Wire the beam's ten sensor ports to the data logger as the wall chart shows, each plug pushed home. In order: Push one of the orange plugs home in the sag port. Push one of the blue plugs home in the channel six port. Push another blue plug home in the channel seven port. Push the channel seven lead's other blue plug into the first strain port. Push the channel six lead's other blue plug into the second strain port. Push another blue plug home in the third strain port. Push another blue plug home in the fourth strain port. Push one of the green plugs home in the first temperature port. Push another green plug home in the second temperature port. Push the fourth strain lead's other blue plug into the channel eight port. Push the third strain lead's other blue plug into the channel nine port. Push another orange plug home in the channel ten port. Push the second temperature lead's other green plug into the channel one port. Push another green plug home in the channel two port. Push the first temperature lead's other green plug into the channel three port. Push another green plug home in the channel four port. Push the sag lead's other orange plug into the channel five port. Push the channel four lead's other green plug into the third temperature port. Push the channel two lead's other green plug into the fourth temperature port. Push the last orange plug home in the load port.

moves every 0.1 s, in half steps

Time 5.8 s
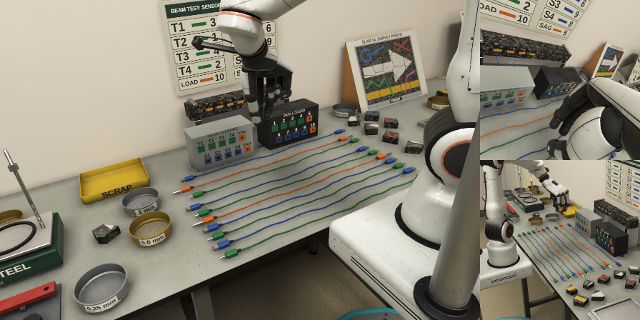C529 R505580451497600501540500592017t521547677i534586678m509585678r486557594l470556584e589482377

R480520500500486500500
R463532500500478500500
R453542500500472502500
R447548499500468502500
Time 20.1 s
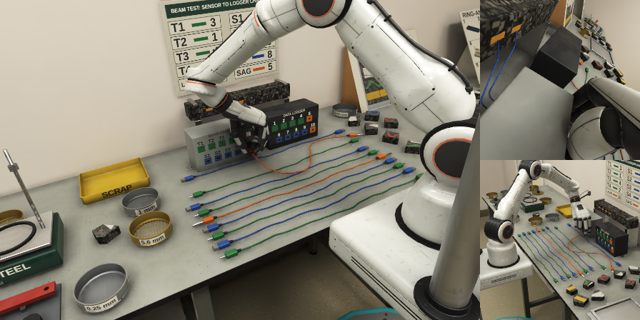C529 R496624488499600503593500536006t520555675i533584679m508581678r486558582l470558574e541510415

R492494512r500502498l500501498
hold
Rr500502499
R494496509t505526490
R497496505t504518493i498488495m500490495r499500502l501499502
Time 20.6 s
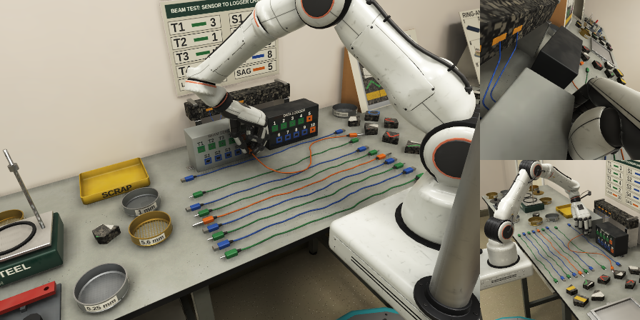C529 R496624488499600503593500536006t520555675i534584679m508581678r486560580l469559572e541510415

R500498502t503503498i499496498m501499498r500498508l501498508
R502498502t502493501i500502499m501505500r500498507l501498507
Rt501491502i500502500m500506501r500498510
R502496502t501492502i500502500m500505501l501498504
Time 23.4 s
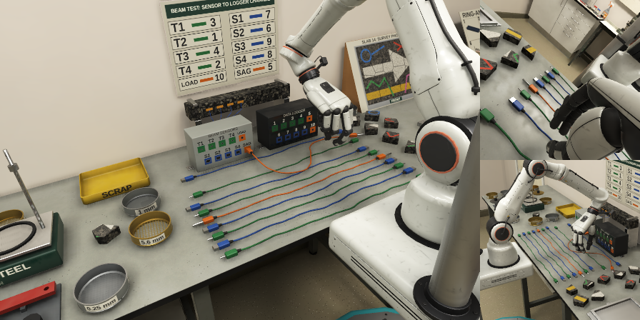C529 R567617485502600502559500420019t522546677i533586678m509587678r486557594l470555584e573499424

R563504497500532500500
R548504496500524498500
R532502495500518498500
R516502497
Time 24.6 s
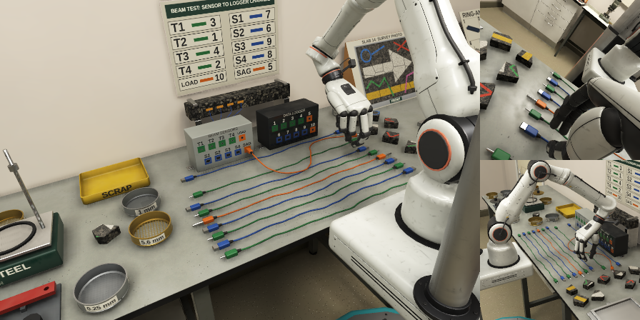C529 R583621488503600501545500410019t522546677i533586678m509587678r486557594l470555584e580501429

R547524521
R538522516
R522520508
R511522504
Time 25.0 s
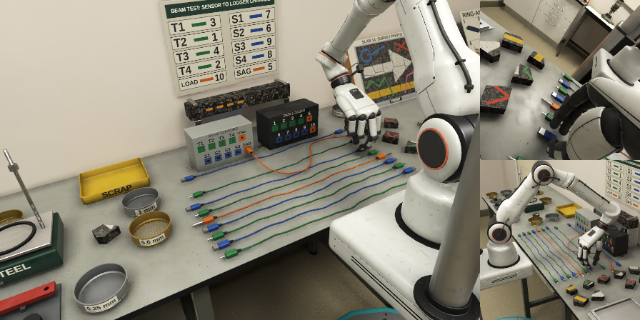C529 R590627491503600501545500410019t522546677i533586678m509587678r486557594l470555584e583504433

R504522501
R502522500
R502512498
hold
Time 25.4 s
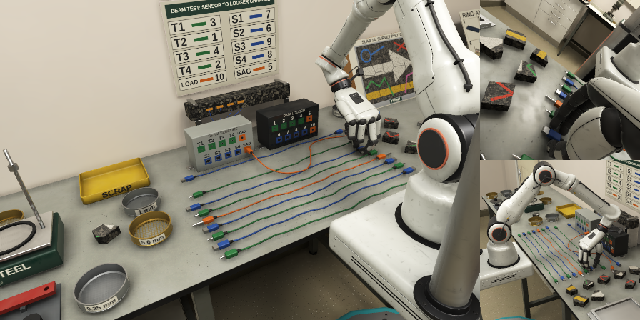C529 R590630492503600502545500411019t521546677i533586678m509586678r486557594l470555584e583505435

hold
Rt500503500i500497500m500497500
Rt500505500i500495500m500495500
Rt500506500i500495500m500495500
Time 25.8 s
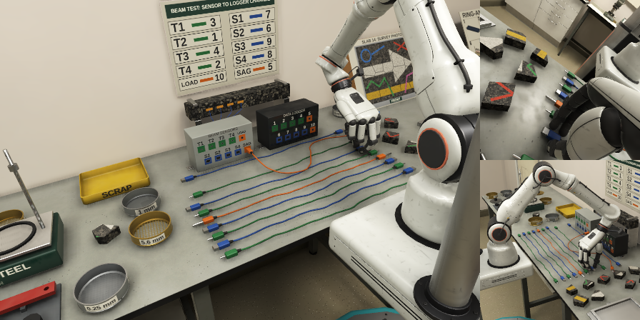C529 R590630492503600502545501411014t521548677i534583678m509583678r486557594l470555584e583505435

Rt500507500i500494500m500495500
Rt500504499i500499500m500499500
Rt501514495i499495497m500495497r500500498l501501498
Rt503525491i498490496m499490495r500500496l501501496
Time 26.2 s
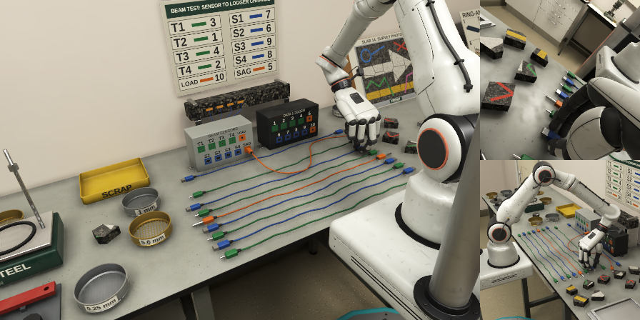C529 R590630492503600502545501411011t521549677i534581678m509581678r486557592l470556583e583505435

Rt504532487i497486494m499487493r500500496
Rt503531488r500500496l501501496
R501500496m499486494r500500496l501501497
R499492496r500501496l501501497
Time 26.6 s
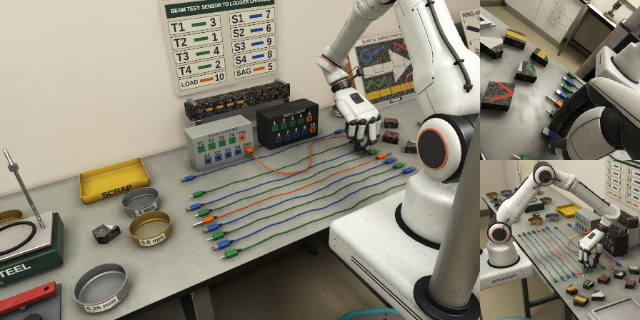C529 R590630492503600502545500411009t521551676i533581678m509581678r486557587l470557578e583505435

R500478498r500501496l500501497
R496466499500496500500
R482460500500482500500m499486493r499501496l500501497
R465462499500470500500
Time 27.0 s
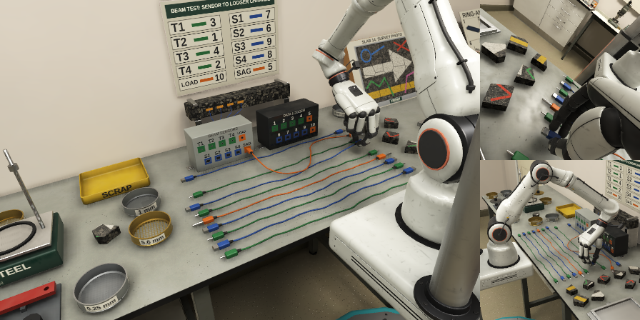C529 R587623492502600502553500415009t521551676i533581678m509581678r486558582l470558574e582503432

R455468499500466500500r499501497l500501497
R453476498500464498500
R453480500500462498500r500502498l500501499
R453482500500462500500
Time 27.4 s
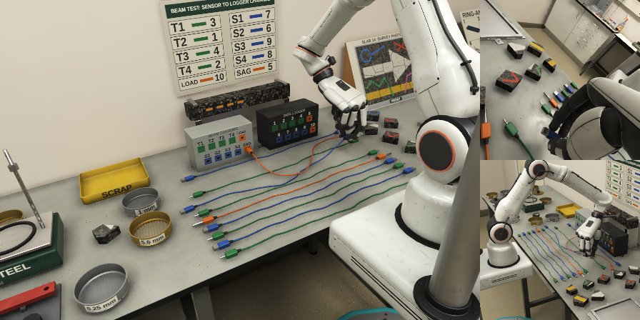C529 R577617492503600503574500433009t521551676i533581678m509581678r486560580l469559572e577500426

R454486497500464500500
R454490497500464500500
R451492498502464502500
R451492498502464502500
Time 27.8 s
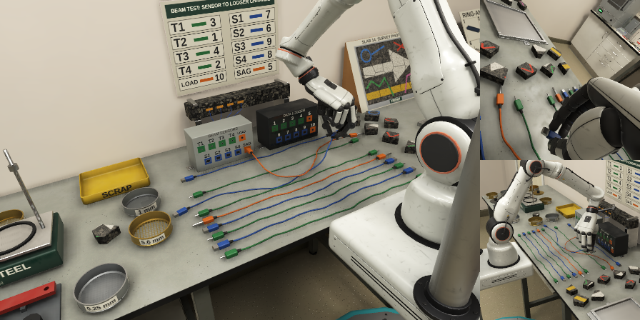C529 R566616492502600504590500457009t521551676i533581677m509581678r486560580l469560572e572497421

R453496498500464500500
R451498500500464500500
R451498500500464500500
R453498498500464502500
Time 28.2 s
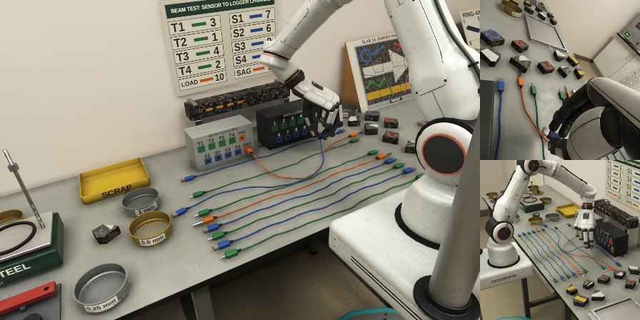C529 R555615492501600503599499483009t521551676i533581677m509581678r486560580l469560572e568496417

R453500498500464502500
R453500500502464502500
R451500500502462502500
R451500498500462500500
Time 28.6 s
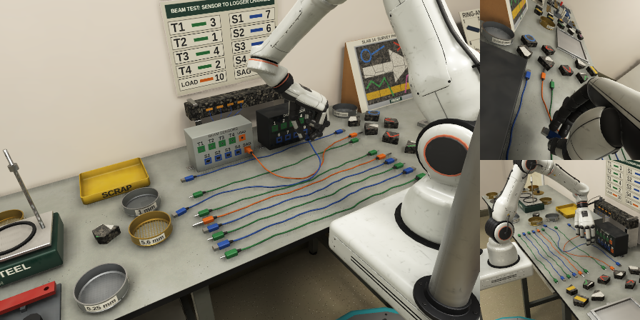C529 R543616492500600504599500512009t521551676i533581677m509581678r486560580l469560572e565495412

R451500498500464500500
R451504500500464502500
R456512505500468502500
R461520508500474502500
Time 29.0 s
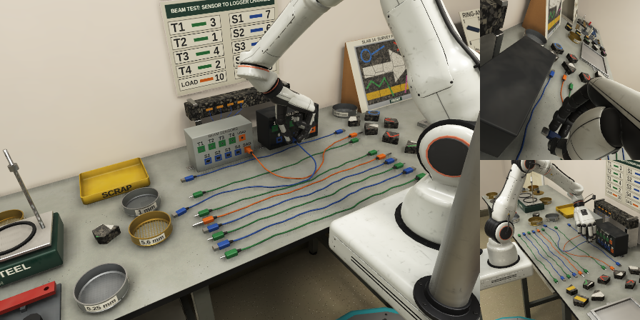C529 R533618492499600503593499536009t521551676i533580677m509581678r486560580l469560572e562495410

R474528514500484502500
R484530514502492502500
R496520509
hold
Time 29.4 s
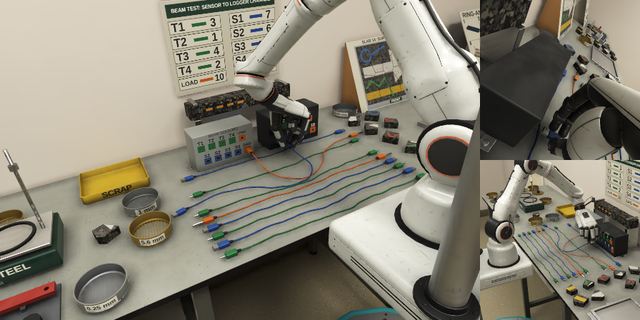C529 R529623495499600504591499542009t521551676i533580677m509581678r486560580l469560572e559498413

R504496499500500502500
hold
R500498502
R497500513500496500500
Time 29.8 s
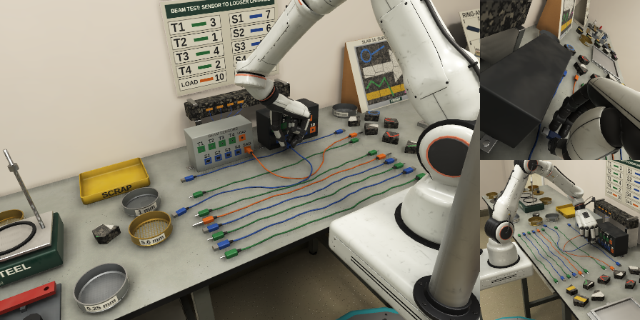C529 R529623495498600504591500542009t521551676i533580677m509581678r486560580l469560572e559497413

R493498524500494500500
R493498524
R495498515
R496498511500500502500
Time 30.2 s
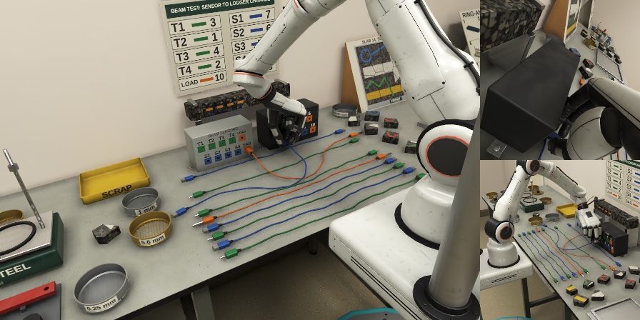C529 R527623500498600503590500544009t521551676i533581677m509581678r486560580l469560572e558499415

R498498509
R499498506
R499498504
R499498506
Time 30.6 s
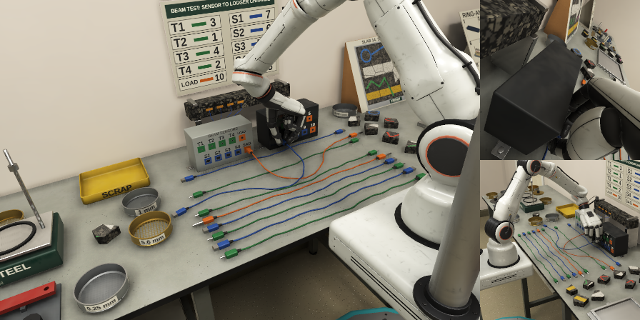C529 R526623501498600503590500544009t521550676i533581677m509581678r486560580l469560572e557500416

R499498506
hold
hold
R498496502502504500500
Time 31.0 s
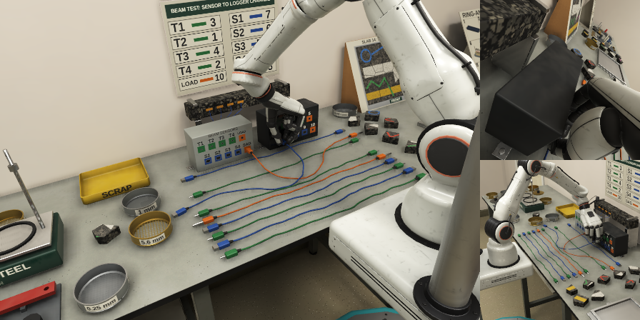C529 R526623502498600503590500544009t520550676i533580677m509581678r486560580l469560572e557500416

R497496505502510500500
R495498507500510500500
R498498509500506502500
hold
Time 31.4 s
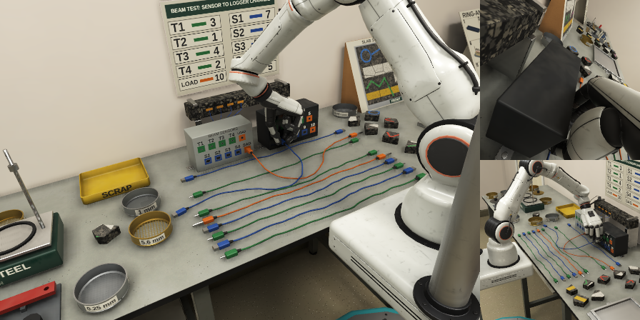C529 R526623503498600504592500538009t520550676i533580677m509581678r486560580l469560572e556502418

hold
R501498504500500500500t504523493i499490497m499489495r500501500
Rt501508498i500497499m500496498
Rt500499500i500501500m500501500r500499500
Ri500502500m500501500r500499500
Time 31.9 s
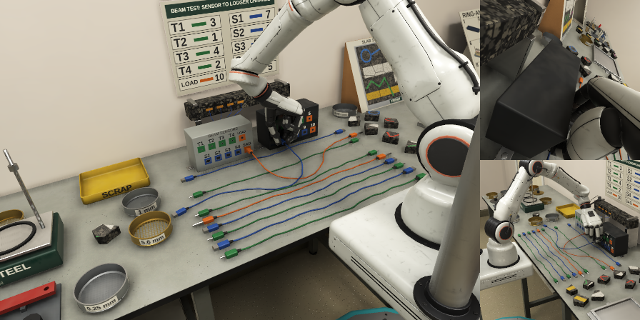C529 R526623503498600504593500538011t520549677i533581678m509582678r486560580l469560572e556502418

Rt500499500i500502500m500502500
Ri500502500
Ri500502500
Rt501500499i500502500
hold
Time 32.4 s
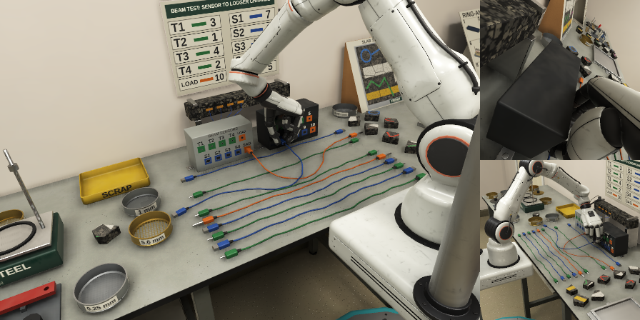C529 R525623503498600504593500538014t520547676i532582677m509584678r486560580l469560572e556502418

R505502493500502502500i501502500
R507506484
R507504486498502500500
Ri500499500m500501500r500500502l500499502
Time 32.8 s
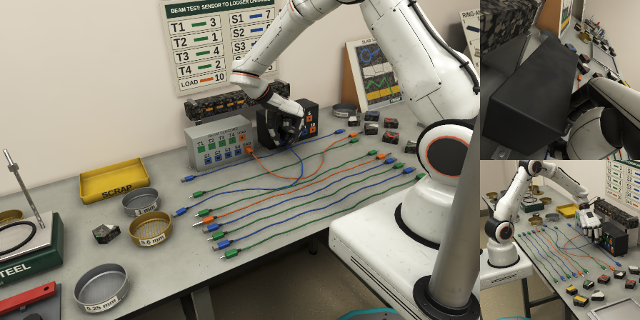C529 R526624501498600504593501536015t520548676i533584677m509584678r486560580l469560572e556502417

R502498498i500500501r500497504l500500504
Rt501500501r500498508l500499505
Ri500501500l501497508
Rr500500504
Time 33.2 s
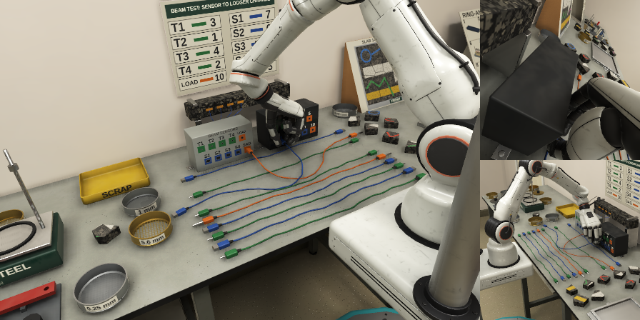C529 R526624501498600504593501536016t521547677i533584678m509585678r486557588l469557580e556502417

Rt500505500i500495500m500495500r500500506l501498506
Rt500506500i500496500
Rt500506500i500495500m500495500
Rt500501500i500500499m500495500
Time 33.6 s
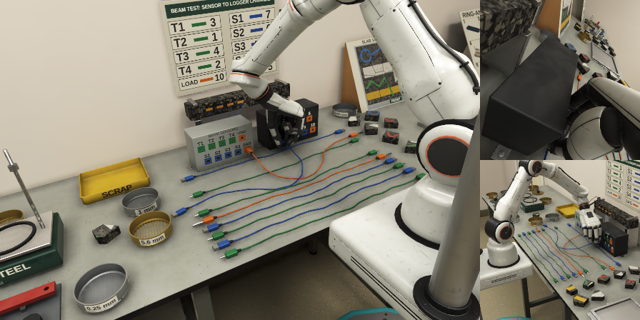C529 R526624501498600504593501536010t521550678i534582679m509580679r486557593l470555585e556502417

Rt501512496i499494498m500495497r500500499l501500498
Rt502525491i498487496m499489494r500500496l501500496
Rt503527491i497486496m499489494
Rt503524492i497487496m499489495r500500496l501501496
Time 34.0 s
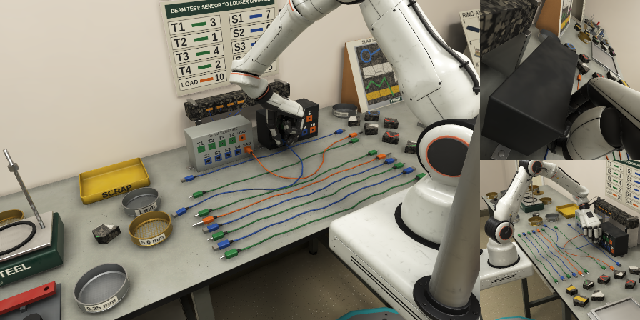C529 R526624501498600504593501536007t521552677i534581679m509579678r486557589l470556581e556502417

R498498500r500500496l501501496
R494494501r500500496
R491494506t503526491i498486495m499488495r499501496l500501497
R490494512t503529489i497484494m499487494r499501496l500501497
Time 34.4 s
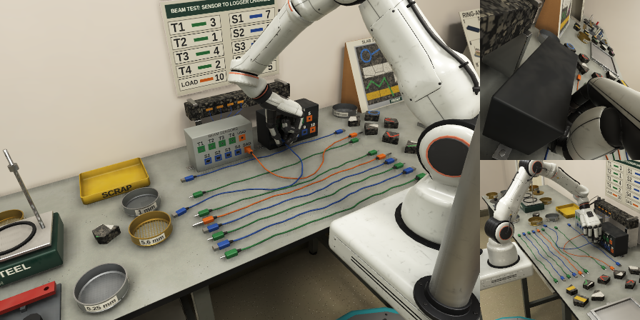C529 R526624501498600503593500535007t521553677i534582679m509579678r486557584l470557576e555502418

R489496517t504531487i497483493m499486493r500501496l500501497
R488496519t504532488m499485493r500501497l500501497
R488496519r500502498
Ri496482494l500501498
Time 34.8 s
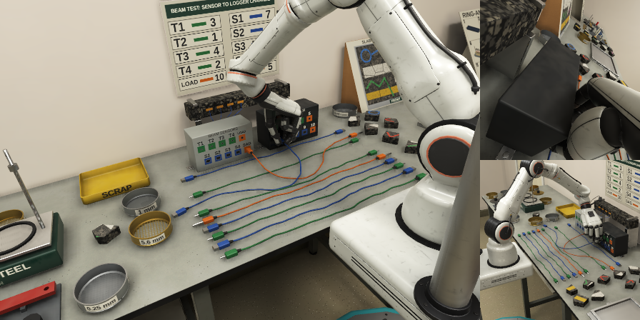C529 R525624502499600503594500535006t520553677i534582679m509580678r486559581l469559573e555504419

R490494512r499502499
hold
hold
R495496507t504528489i497484494m499486493r500501500l500500501
R500498502t503514494i499492496m499494496r500498503l501498505
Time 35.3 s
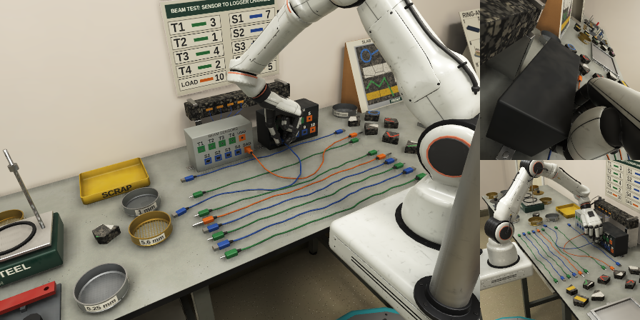C529 R525624502498600504593500536007t520553677i533582679m509580678r486560580l469559573e555503419

R502498502t502499499i500502499m500503499r500497509l502497510
R502498502t501494500i500504499m500507500r500497512l501498506
Rt501493500i500504499m500507500l500499503
R504496499t501494501i500503500m500505501r500500503l500500502
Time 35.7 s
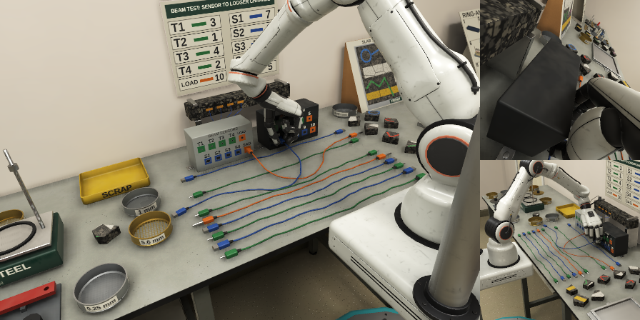C529 R525624503498600504593501536019t521547676i533586677m509587678r486557592l469556581e555503418

R504492499t501496500m500501500r500500502l501499503
R506482499t500499500i500502501l501500503
R509464494500502500500t500501500m500499500
R516450488500508502500t500502500i501500500l500500501
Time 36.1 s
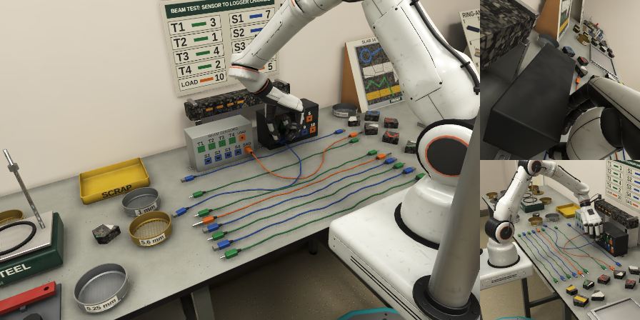C529 R526618502498600504594501535021t522545677i534588678m509587678r486557594l470556584e557501417

R530450487500520500500i500499500
R543458491500530500500
R548468494498536500500
R550474494498538498500i500499500
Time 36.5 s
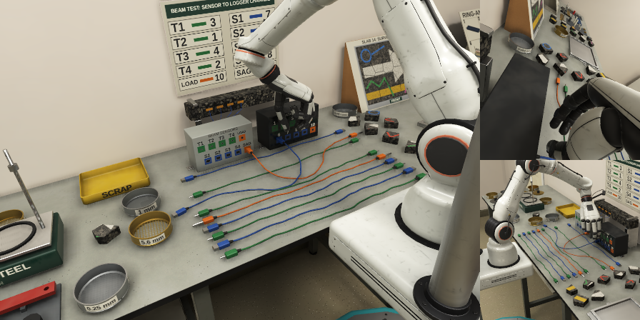C529 R535610500498600505599502513020t522546677i534587678m509587678r486557594l470555584e561498415

R548480496498538498500
R549482500498538498500
R550484504498538498500
R548486506500536498500
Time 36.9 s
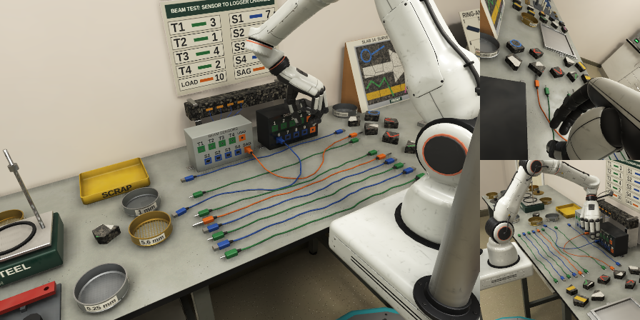C529 R546606501499600504599501484019t522546677i534586678m509587678r486557594l470555584e564499419

R547490510500536498500
R548494514500538500500
R547500519498538500500
R545504521498536500500
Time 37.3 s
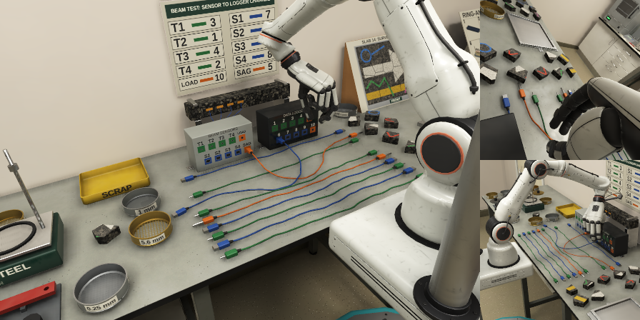C529 R556605505501600504590501457019t522546677i534586678m509587678r486557594l470555584e567502425

R544512523500536498500
R541516522500536498500
R539518522500536500500
R539520522500536500500
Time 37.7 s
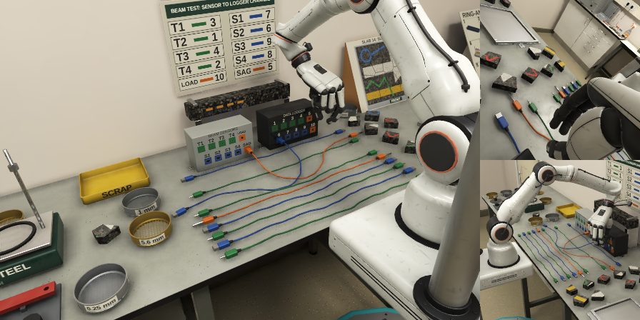C529 R565609510502600503575500433019t522546677i534586678m509587678r486557594l470555584e570508434

R538524523500536500500
R538526525500536500500
R536526523500534500500
R531524520500532500500
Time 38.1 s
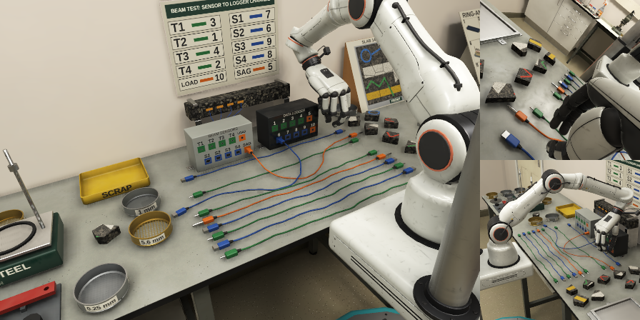C529 R573615515503600501554499416019t522546677i534586678m509587678r486557594l470555584e574517444

R524518515502526502500
R517514511502518502500
R509506504
hold
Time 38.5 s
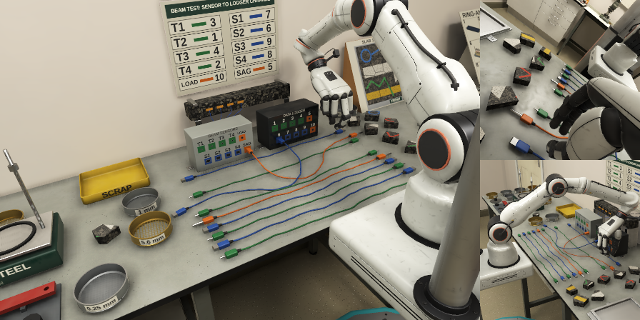C529 R575618518503600501544500410019t522546677i534586678m509587678r486557594l470555584e577522448

hold
R502496500500500500500
hold
R506504507
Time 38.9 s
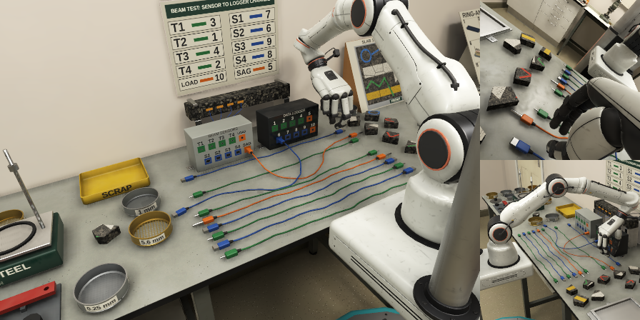C529 R576618518503600501544500410019t522546677i534586678m509587678r486557594l470555584e577522448

R510514520
R518524535
R524530544
R520532539502502500500
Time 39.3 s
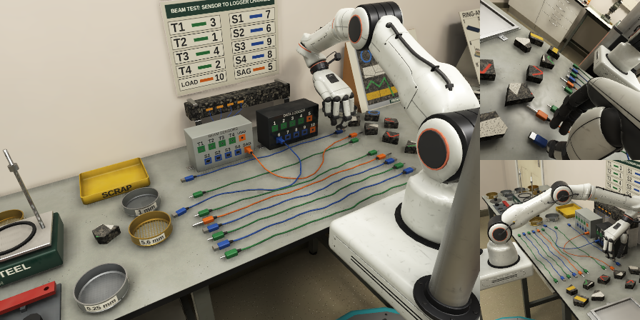C529 R580623526503600500544499410019t522546677i534586678m509587678r486557594l470555584e578531454

R513530524
R506526511
R501524504
R500518500
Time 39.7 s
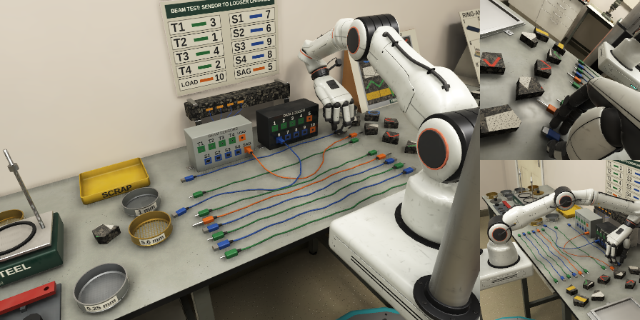C529 R581630528503600501543499410019t522546677i534586678m509587678r486557594l470555584e578538457

R500508498
hold
hold
Rt500504500i500494500m500495500
